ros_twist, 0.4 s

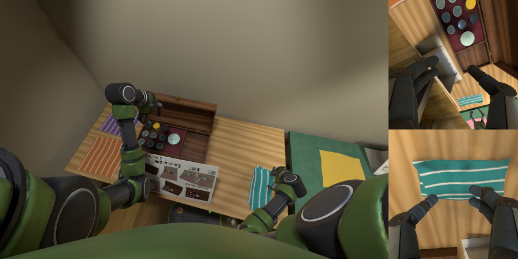R 307 -427 120, 0 0 -100, -98 22 0, 53, tips 0 -36 145, 12 35 146, -12 35 147. L 499 219 417, 0 0 -100, 76 -64 0, 49, tips 0 33 145, 12 -33 147, -12 -32 147. Base. Head 3 60. Camera 99 4 1030, 49 3 -87, 5 -100 0

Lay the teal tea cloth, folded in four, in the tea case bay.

right_twist: {linear: {x: -0.047, y: 0.029, z: -0.153}, angular: {x: -0.01, y: 0.00, z: -0.05}}
right_gripper: {position: 0.056}
right_thumb: {thumb_x: 0.000, thumb_y: 0.000, thumb_z: 0.000}
right_index: {index_x: 0.000, index_y: 0.002, index_z: 0.000}
right_middle: {middle_x: 0.000, middle_y: 0.002, middle_z: 0.000}
left_twist: {linear: {x: 0.000, y: 0.000, z: 0.000}, angular: {x: 0.00, y: 0.00, z: 0.00}}
left_gripper: {position: 0.049}
left_thumb: {thumb_x: 0.000, thumb_y: 0.000, thumb_z: 0.000}
left_index: {index_x: 0.000, index_y: 0.000, index_z: 0.000}
left_middle: {middle_x: 0.000, middle_y: 0.000, middle_z: 0.000}
cmd_vel: {linear: {x: 0.000, y: 0.000}, angular: {z: 0.000}}
head: {pan: 0.00, tilt: 0.00}
